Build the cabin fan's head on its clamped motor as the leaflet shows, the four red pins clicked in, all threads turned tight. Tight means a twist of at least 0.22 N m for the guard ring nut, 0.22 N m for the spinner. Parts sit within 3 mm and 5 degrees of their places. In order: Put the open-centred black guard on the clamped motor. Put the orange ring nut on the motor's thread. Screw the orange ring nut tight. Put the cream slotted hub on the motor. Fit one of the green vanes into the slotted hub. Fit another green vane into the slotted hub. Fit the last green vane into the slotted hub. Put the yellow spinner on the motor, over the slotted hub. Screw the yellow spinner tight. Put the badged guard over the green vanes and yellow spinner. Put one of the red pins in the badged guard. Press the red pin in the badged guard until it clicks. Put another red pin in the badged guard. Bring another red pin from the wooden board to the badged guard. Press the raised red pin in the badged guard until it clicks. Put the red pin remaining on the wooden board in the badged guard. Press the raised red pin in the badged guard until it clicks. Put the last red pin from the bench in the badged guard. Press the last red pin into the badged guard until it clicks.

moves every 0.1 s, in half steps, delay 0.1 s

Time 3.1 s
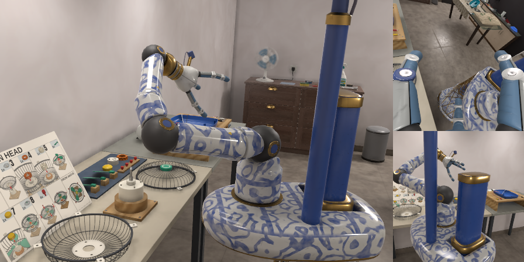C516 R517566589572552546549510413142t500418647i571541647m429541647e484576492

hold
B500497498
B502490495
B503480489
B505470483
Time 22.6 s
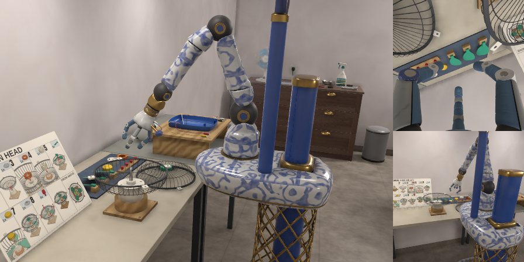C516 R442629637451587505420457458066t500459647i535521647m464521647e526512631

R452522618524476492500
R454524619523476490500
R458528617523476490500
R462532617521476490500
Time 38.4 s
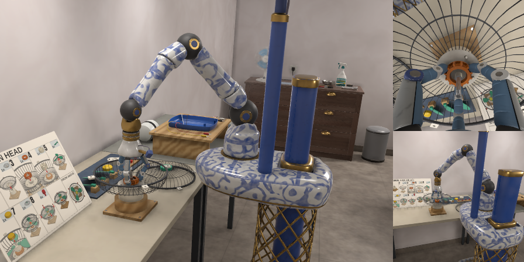C516 R452645580500600500404500472048t500468646i528515646m472516646e498529619

R500498500502610500500
R500498500502610500500
R500498502500610502500
R500498502500608502500
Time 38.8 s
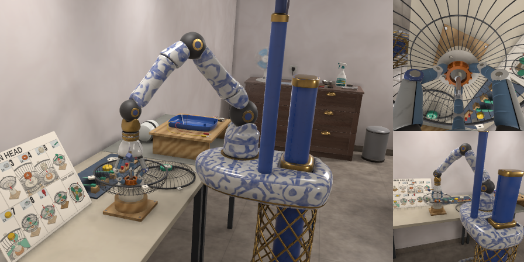C516 R451645580501600501414500551048t500468646i528515646m472516646e501527612

R500498502500608500500
R500498500500610500500i472487487e511498479
R500498500500610500500
R500498502500610500500
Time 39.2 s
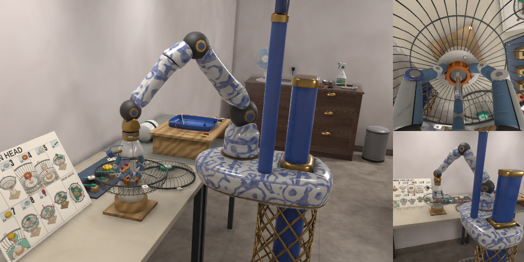C516 R451645580501600500478500597048t500468646i527515646m472516646e504527607

R500498500500608500500
R502498500500598502500
R500498500500582502500t500516494i479490491m521487490
R500496500500552500500t500505499i492496498m508495498
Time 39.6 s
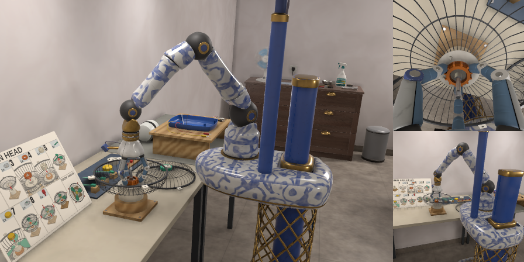C516 R451645580500600500553500585048t500468646i527516646m472516646e507527601

R500496500500524500500t500499500i501500500m499500500
R500496500t500499500i501500500m499500500
Rt500498500i501501500m499500500
Rt500498500i501501500m499500500
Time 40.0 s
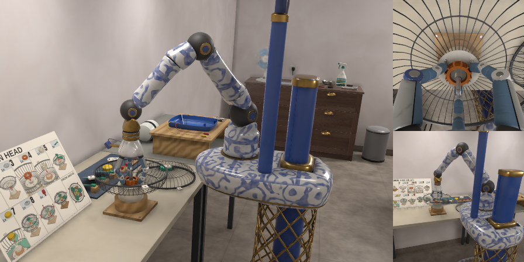C516 R451645580500600500572500569052t500466646i529516647m470517647e508527599

Rt500495500i504503500m496502500
Rt500496500i504503500
hold
R500500500500494500500
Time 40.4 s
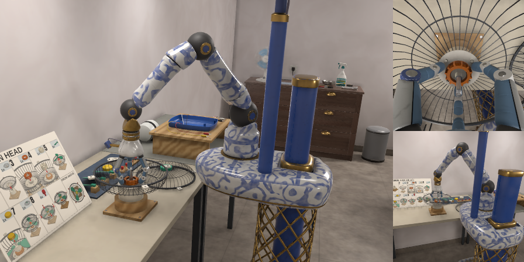C516 R451644580500600500572500569061t500461646i533519647m467519647e508527600

R500500500500456500500
R500500502502416500500
R500498502500398500500
R500498500500394498500
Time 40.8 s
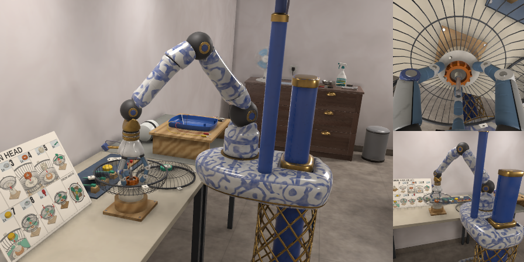C516 R451644580500600500538500592062t500461646i534520647m466519647e507527601

R500500500500394498500
R500502500500394500500
R502500500500394500500
R502498500500394500500
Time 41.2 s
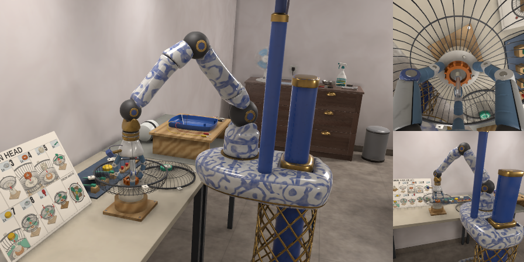C516 R451644580500600500461500592062t500461646i534520647m466519647e504527607

R500500500500394500500
R500500500500394498500e482506535
R500500502500394498500
R498498502500394500500
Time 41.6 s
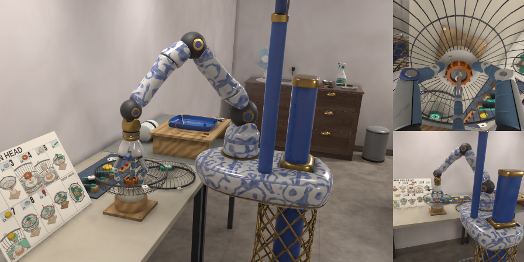C516 R452644580500600501407500537062t500461646i534520647m466519647e501527613

R500500500500394500500
R500500500500394500500
R500500500500394498500
R500500500500394498500
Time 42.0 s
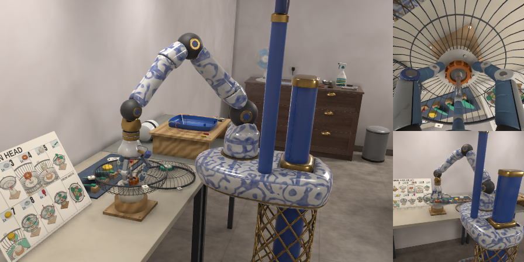C516 R451644580500600501408500460062t500461646i534520647m466519647e498529619

R500500500500394500500
R500500500500394500500
R502500500500394500500
R500500500500394500500e480518535
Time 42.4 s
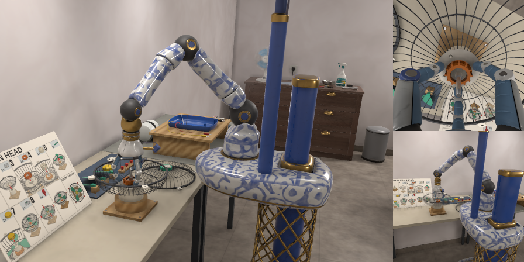C516 R451644580500600500464500407062t500461646i534520647m466519647e495531625

R500500500500392500500
R500500500500396500500
R500500500500406500500
R500500500500420500500t500503500i497498500m503499500
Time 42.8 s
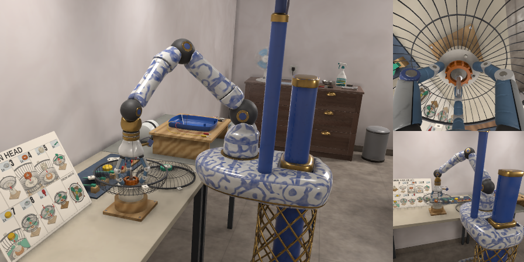C516 R451644580500600500540500408062t500461646i534520647m466519647e491535632

R500500502500446500500t500505500i495497500m505498500
R500500502500472500500m505497500
Rt500505500i495497500m505497500
R500500500500506500500t500505500i495497500m505497500
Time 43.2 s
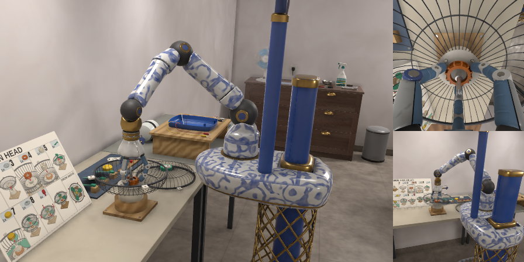C516 R451644580500600500569500428053t500466646i530518647m470517647e490537636

R500500500500544500500t500502500i499499499m501500499
R500500500500584500500t500507498i489494496m511493496
R500500500500604500500t500515494i478488490m522487490
R500500500500608500500t500522491i471484486m529483486
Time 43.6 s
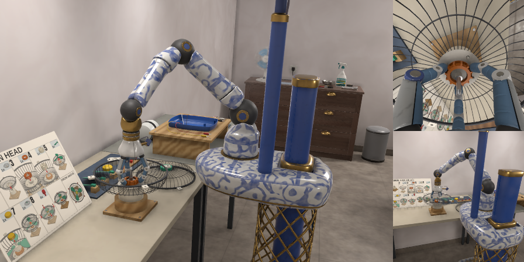C516 R451645580500600500534500406050t500468647i529516647m471517647e491535633

R500498500500606500500m528483486
R500498500500606500500e514486475
R500498500500608500500
R500498500500608500500m527484487
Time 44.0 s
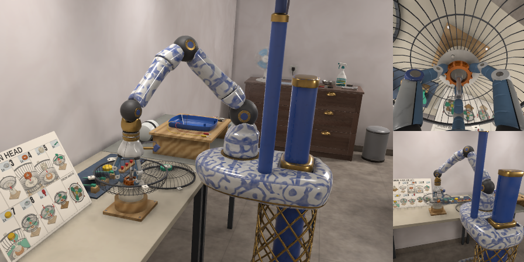C516 R452645580500600500457500410048t500469646i528516646m472516646e494531627

R500498500500606500500
R500498500500606500500
R500498500500608500500
R500498500500608502500
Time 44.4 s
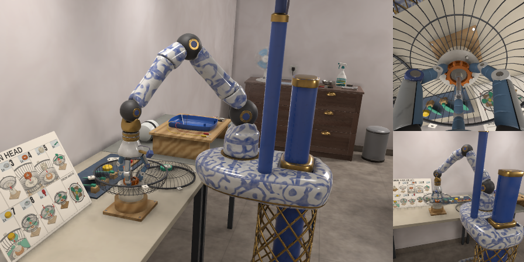C516 R452645580501600500405501468048t500468646i528516646m472516646e498529620

R500498500500606502500
R500498500500606500500
R500498500500606500500
R500498500500606500500i472486487
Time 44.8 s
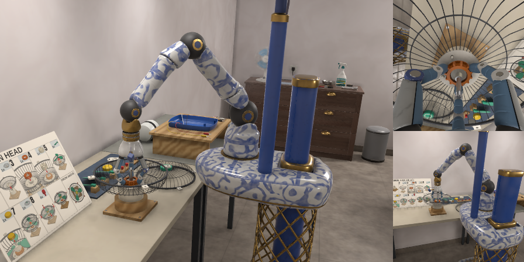C516 R452645580501600500411501546048t500468646i528516646m472516646e501528614

R500498500500606502500e513496479
R498498502500608502500
R500498502500608500500
R500498500500606500500
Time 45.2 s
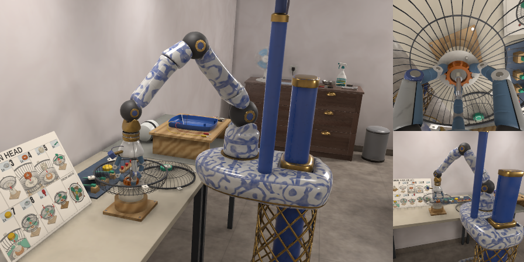C516 R452645580500600500470500596048t500468646i528516646m472516646e503527608

R500498502500606500500
R500498502500606502500
R500498502502596500500
R500496500500580500500t500516494i479489491m521488491
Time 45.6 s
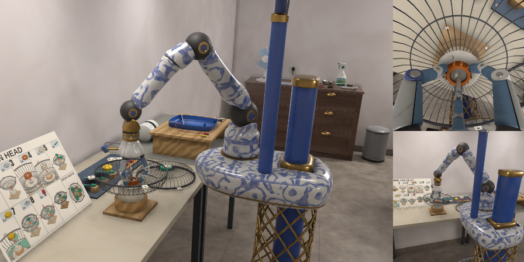C516 R451645580500600500546500589048t500468646i528516646m472516646e506527602

R500494500500552500500t500506499i492496498m508496498
R500494502500524502500t500499500i501500500m499500500
R500494502t500499500m499500500
Rt500498500i501501500m499500500
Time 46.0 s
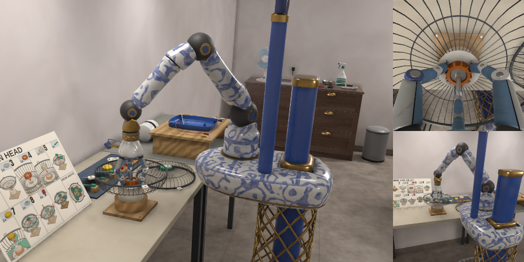C516 R451645580500600500572500569052t500467647i529517647m470517647e508527599

Rt500498500i502501500m499501500
Rt500496500i504503500m496502500
Rt500496500i504502500m496503499
R502500500500496498500m498502499
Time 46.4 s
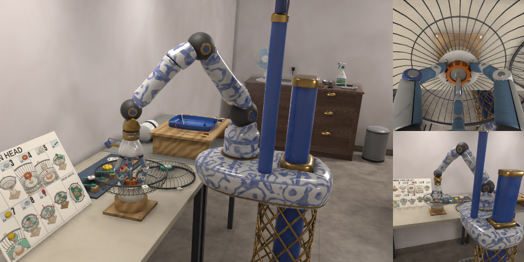C516 R451644580500600500572500569058t500463647i532518647m467518647e508527599

R502500500500460498500
R500500500500418500500
R498498500500396500500
R500500500500392500500
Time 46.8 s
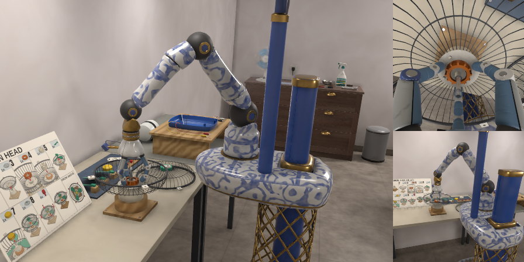C516 R452644580500600500540500592062t500461647i533519647m466519646e507527601

R500500500500390500500
R500500502500390500500
R500500502500392500500e484502533
R500500500500392500500
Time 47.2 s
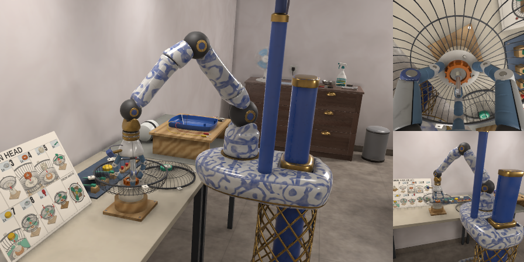C516 R451644580500600500460500592062t500461647i533519647m466519646e504527607

R500498500500392500500
R500498500500390498500
R500500500500390498500
R500500500500392500500
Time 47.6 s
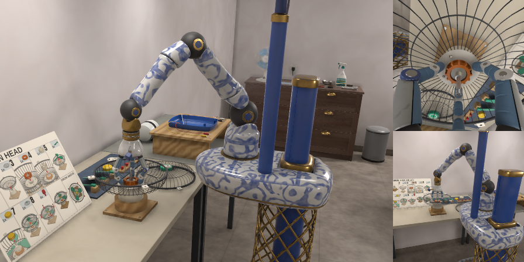C516 R452644580500600501406500534062t500461647i533519647m466519646e501527613

R502500500500392500500
R500500500500392500500
R500500500500392498500
R500500502500390500500e480512535
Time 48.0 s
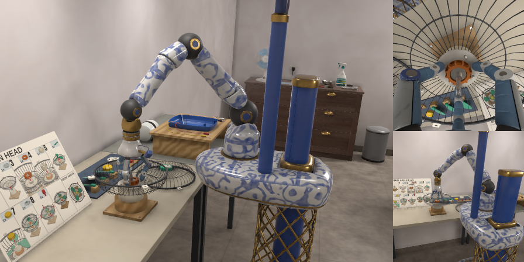C516 R451644580500600500410500455062t500461647i533519647m466519646e498529619

R500500500500390500500
R500500500500392500500
R500500500500392500500
R500500500500392500500
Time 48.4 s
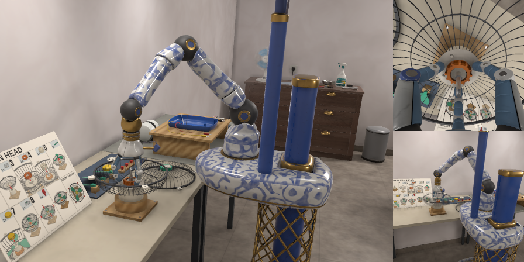C516 R451644580500600500471500404062t500461647i533519647m466519646e495531626

R500500502500390500500
R500500500500390500500
R500500500500392500500
R500500500500394500500e480526533
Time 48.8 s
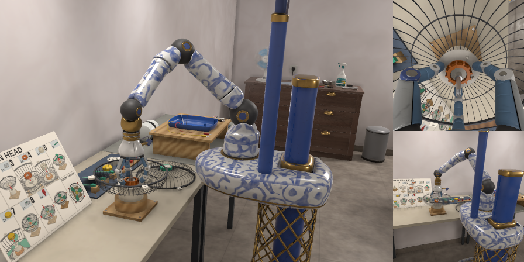C516 R451644580500600500550500413062t500461647i533519647m466519646e491535633

R500500500500402500500
R500500502500414500500t500502500i498499500m501499500
R502500500500442500500t500505500i495497500m504498500
R500500500500470500500t500505500
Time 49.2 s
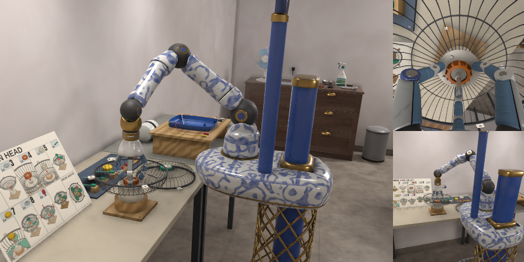C516 R451644580500600500593500464060t500462647i533519647m467519646e488540639

Rt500505500i495497500m504498500
R500500500500502500500t500505500i495497500m504498500
R500500500500538500500t500502500i500500499m504498500
R502500500500580500500t500505499i493496498m505497499
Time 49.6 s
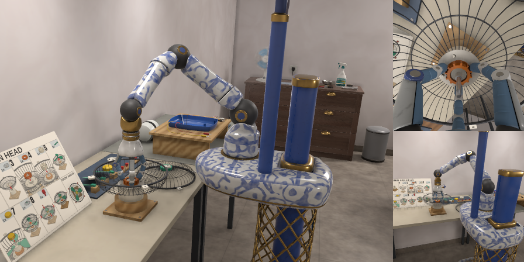C516 R451644580500600500595500468052t500467647i529517647m470518647e487540640

R502500500500600500500t500515495i480489492m518489493
R500500500500604500500t500525489i468483484m529483485
R500500500500604500500t500528487i466481481m532481482e514484473
R500498500500604500500
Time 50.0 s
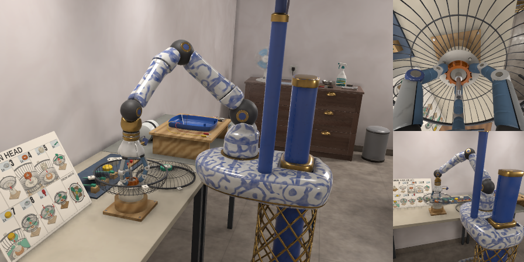C516 R452645580500600500549500413048t500469646i528516646m472517646e490536634

R500498500500604500500t500526488
R500498500500606500500
R500498500500606500500
R500498500500604500500
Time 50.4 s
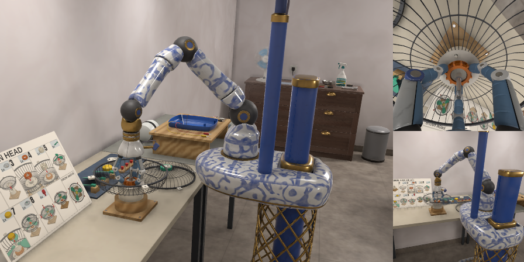C516 R452645580500600500473500404048t500469646i528516646m472517646e494532628

R498498500500604500500
R498498500500604500500
R498498500500604500500
R498498500500604500500
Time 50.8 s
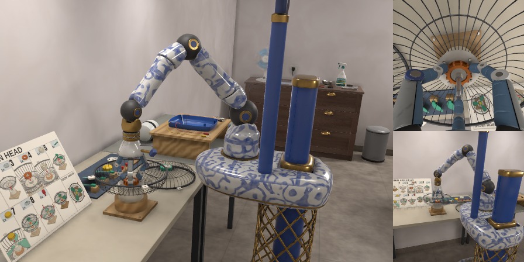C516 R452645580500600500414500450048t500469646i528516646m472517646e497529622

R500498500502604500500e510492475
R498498500502604500500
R498498502500604500500
R500498502500604502500
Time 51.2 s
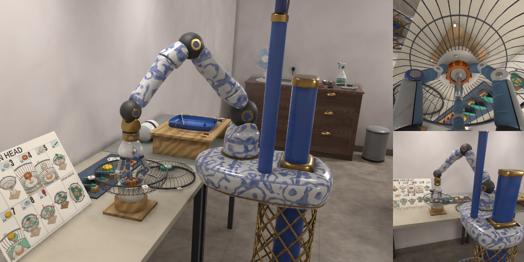C516 R452645580501600500403500525048t500468646i528516646m472516646e499528616

R500498502500604500500
R500498502500604500500
R500498502500596500500
R500498502500580500500
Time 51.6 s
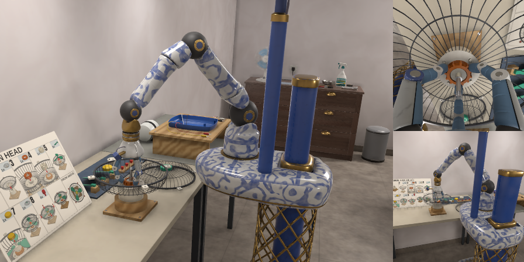C516 R452645580500600500447500585048t500468646i528515646m473517646e502527610

R498498500500550500500i465484481m529479483
Ri463487481m525477484
Ri461489481m523475484
hold
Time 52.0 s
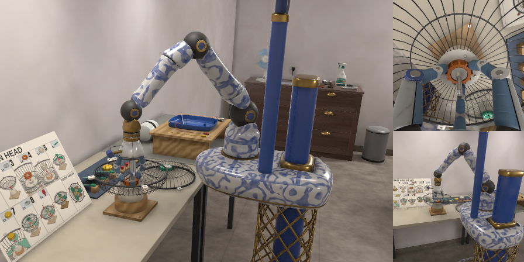C516 R452645580501600500473500596048t500468646i532512646m477520645e504527607

R496498500500506500500i460490481m522474484
R496498500500512500500
R496498500500518500500i459491481m522473484
hold
R496496500500510500500i459492480m521471483
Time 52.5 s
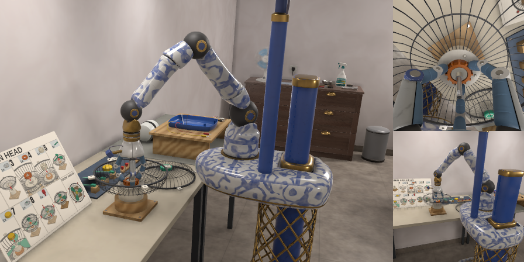C516 R452645580501600500478500598048t500468646i532512646m477520645e504527607

hold
Ri458494480m521470483
R496498500500504500500t501522492i464493485m519475487
R496498500500494500500t500509498i487496497m508492497
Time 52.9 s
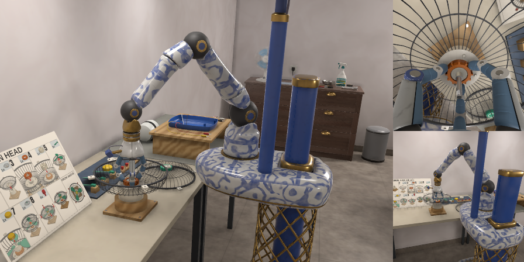C516 R452645580501600500480500598048t500468646i532512646m476520645e504527606

R496498500500486500500t500499500i501500500m500501500
R496498500500490500500m500501500
R498496500500496500500t500499500i502500500m500501500
R498486500t500499500i502500500m500501500
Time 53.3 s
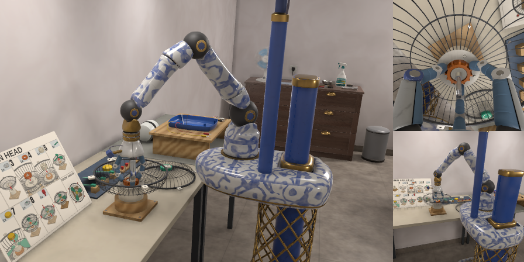C516 R452645580501600500472500596052t500466647i532513647m474520646e504527607

R498472500t500496500i504503500m497502500
R500468502t500495500i502505500m494501500
R502474502t500497500m494499500
R502486500t500499500i499504500
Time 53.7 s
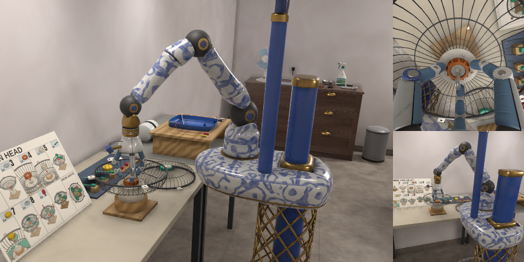C516 R451640580500600500472500596059t500462647i535515647m471522646e506525608

Rm498498500
hold
Rm499499500
Ri500501500m499500500
Rt500494502i504503502m495503502
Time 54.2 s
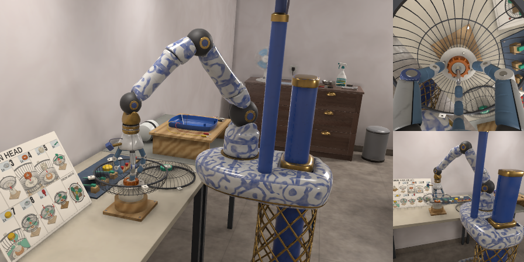C516 R452638580501600500472500596061t500461647i534519647m467519646e507524608

Rt500481503i516510503m483509503
Rt500470502i528517502m471516502
Rt500466498i531518498m468518498
Ri523513497m477514497
